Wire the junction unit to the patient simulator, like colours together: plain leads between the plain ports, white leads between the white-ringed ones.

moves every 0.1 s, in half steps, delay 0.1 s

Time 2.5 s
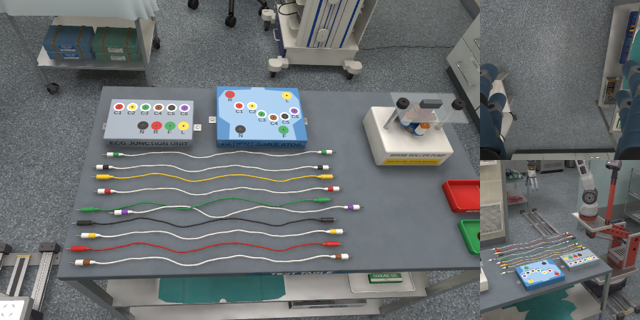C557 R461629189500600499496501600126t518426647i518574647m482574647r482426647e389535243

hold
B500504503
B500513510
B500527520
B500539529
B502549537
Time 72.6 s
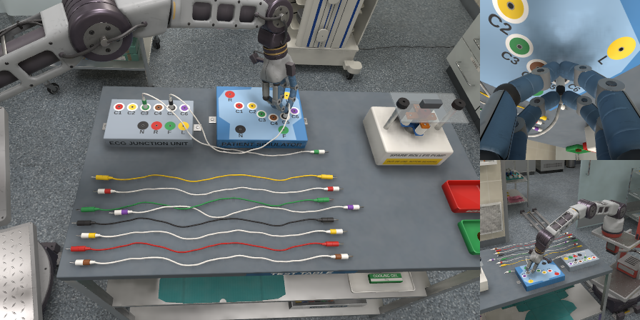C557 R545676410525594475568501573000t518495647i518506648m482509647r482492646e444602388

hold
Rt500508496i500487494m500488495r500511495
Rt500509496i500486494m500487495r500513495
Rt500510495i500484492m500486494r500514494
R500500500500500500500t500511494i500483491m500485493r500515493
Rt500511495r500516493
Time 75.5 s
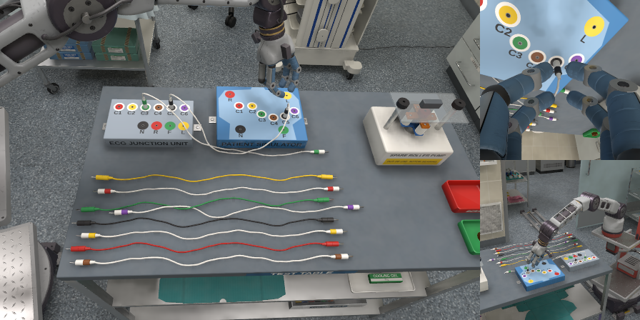C557 R544662413530593479582486556013t518486647i518515647m482515647r482486646e439591388

R513480494514530486500
R518484492514532486500
R519486488514532486500
R519488488514530486500
R520490486514530486500
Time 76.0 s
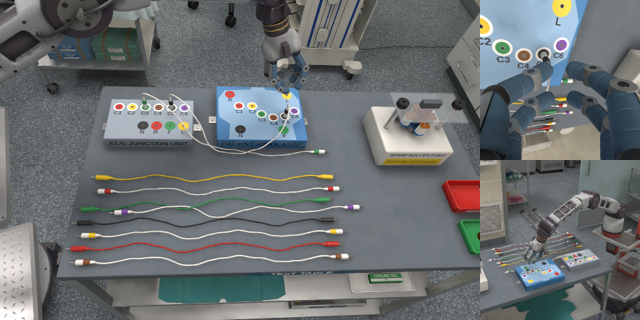C557 R548657412537591481591469527013t518486647i518515647m482515647r482486646e439588386

R522492487513530488500
R522494487515530488500
R523496485516530487500
R521494482516530487500
R521496484516530487500
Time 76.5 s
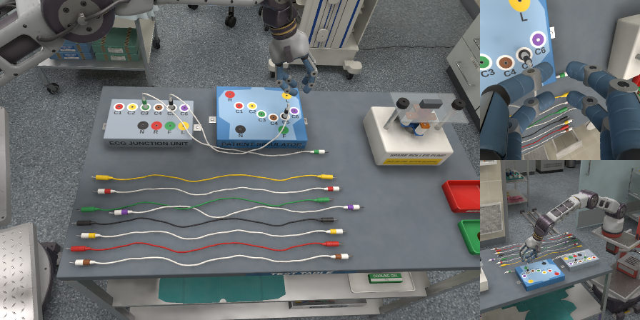C557 R554654408542589483590456495013t518486647i518515647m482515647r482486646e440589383

R521496484518530487500
R521498484517530489500
R521498482517530489500
R521500482518530487500
R521500482518530487500
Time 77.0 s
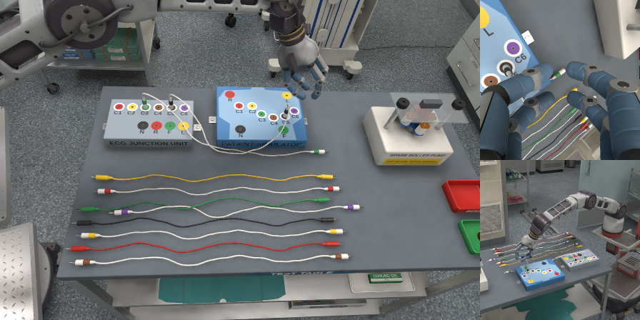C557 R560654404547587484578450463013t518486647i518515647m482515647r482486646e442590381

R521502482517530489500
R521504482517530489500
R520504482518530487500
R520504482518530487500
R520506482519530490500
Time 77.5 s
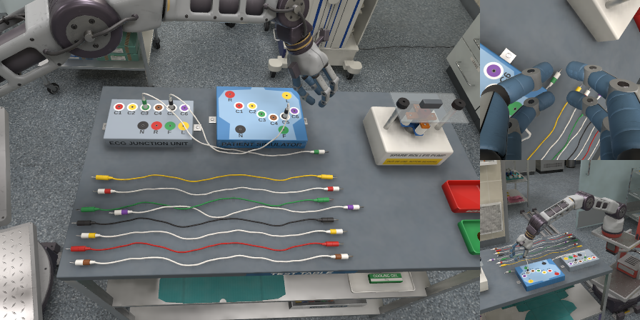C557 R566654399552584484558452434013t518486647i518515647m482515647r482486646e444592379

R517512483519528490500
R514514484519528490500
R514518486521530491500
R511522487520530492500
R509520488520530492500
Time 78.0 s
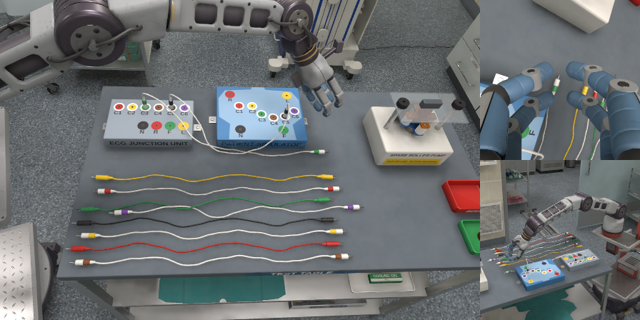C557 R571657394555582485532462413013t518486647i518515647m482515647r482486646e446595376

R509520488520530492500
R506524489520528492500
R505526491520528492500
R503524491520530492500
R503526491521530495500
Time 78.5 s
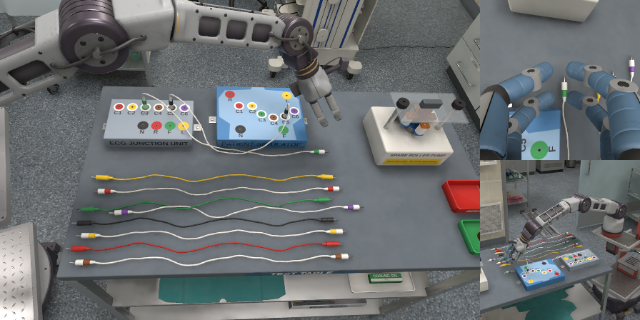C557 R573663391557581485504479402013t518486647i518515647m482515647r482486646e447597375

R501528492521528495500
R500536494519528494500
R500554496516526497500
R501570496513520500500
R501566498508510503500
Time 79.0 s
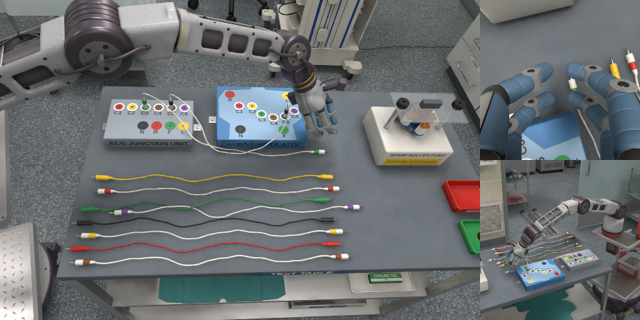C557 R573673389556581485477498403013t518486647i518515647m482515647r482486646e449601374

R498548499
R499526502499500502500
hold
hold
hold
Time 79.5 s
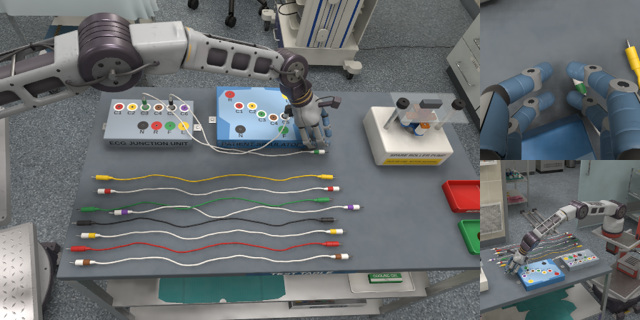C557 R573685389554583485473500404013t518486647i518515647m482515647r482486646e451608375

R495502483501506498500t500498500i500501500m500501500r500498501
R491502467499512497500i500502500m500502500
R490496464499512497500r500498500
R491496473498510499500
R495502483
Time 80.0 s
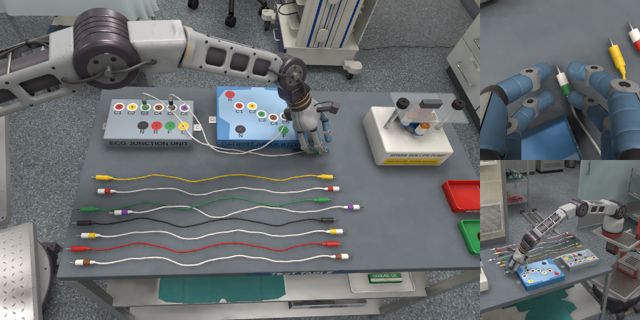C557 R571684384554582481467500406016t518484647i518516647m482517647r482484647e450604373

R500516496500502500500r500499500
R500518500
R500512500
R500506494
R501502485
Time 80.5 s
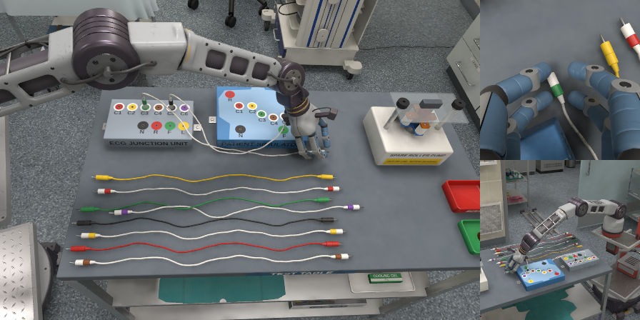C557 R571687381554582479464500407017t518484647i518516647m482517647r482483647e450605373

R501498481
R499500478
R501500479
R503498482
R501490492
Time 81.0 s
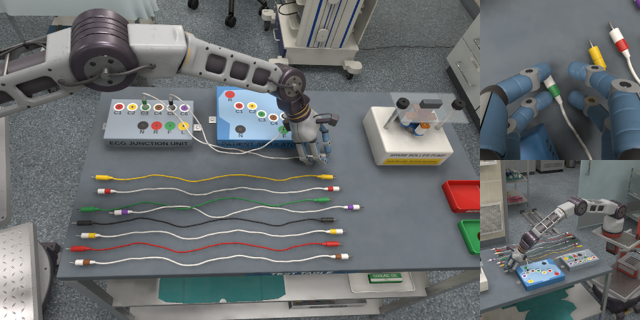C557 R571687377554582479464500407017t518484647i518516647m482517647r482483647e451604370

R498482499t500502500i500498500m500498500r500502500
R497472501499496497500t500504499i500495499m500496499r500504499
R499468497498490493500t500507497i500490496m500491497r500509497
R497474497500480489500t500500499i500500499m500499500r500501500
R496486499499470487500t500498501i500503501
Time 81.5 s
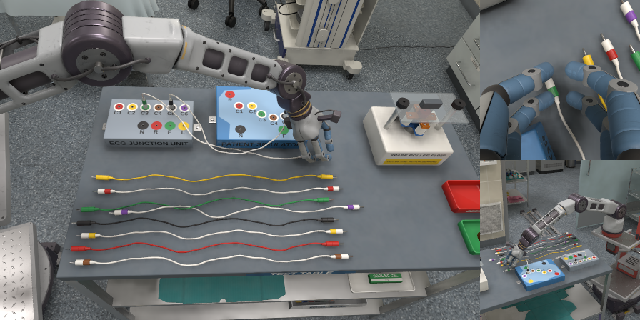C557 R571681375556580481467500405008t518488646i518512646m482513646r482487646e449598369

R496490499499466485500
R496492499500468483500
R494492498501468481500
R492496497501468481500
R491500495501468481500
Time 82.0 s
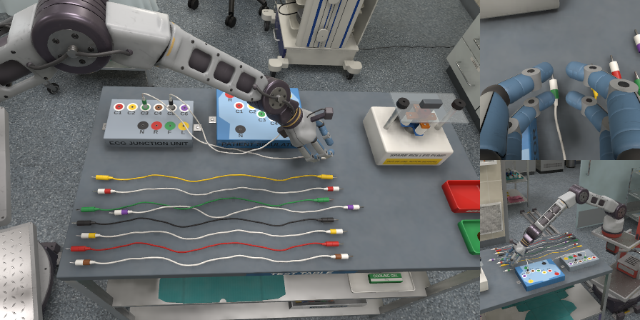C557 R570678376571571499497502400013t518486647i518514647m482514646r482486646e445586363

R491502497503468480500
R493506495503470480500
R492506497503474480500
R494506498505476481500
R494506498505476481500
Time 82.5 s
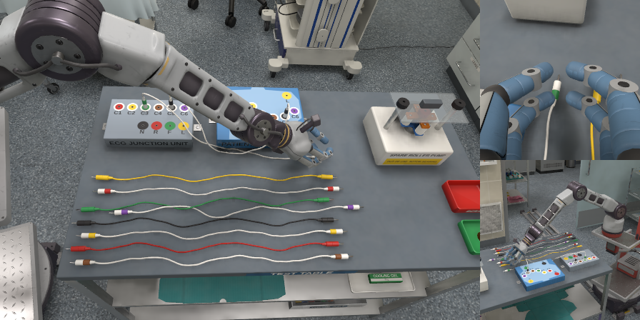C557 R569678375580556522525502403013t518486647i518514647m482514646r482486646e445584355

R495510496505476481500
R496510499505478481500
R496514499504482482500
R497516501505486487500
R499510502503492492500
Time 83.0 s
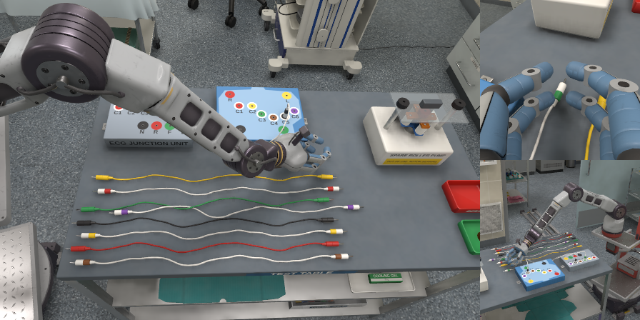C557 R567680376582540541545500411013t518486647i518514647m482514646r482486646e448589349

R500502500
hold
hold
hold
R501504503500502500500
R504508506
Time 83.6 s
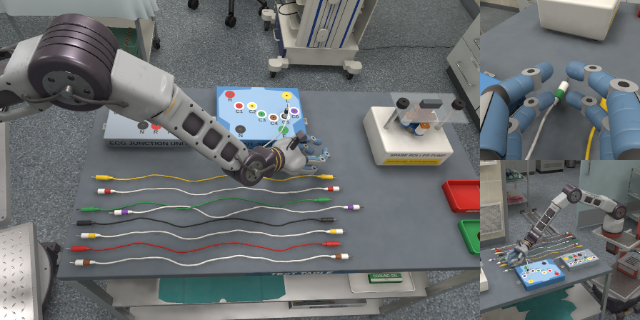C557 R567681376582537544548500412013t518486647i518514647m482514646r482486646e449591348

R506510507499504502500
R505508504
R505506504500504500500
R504510501
R499510502
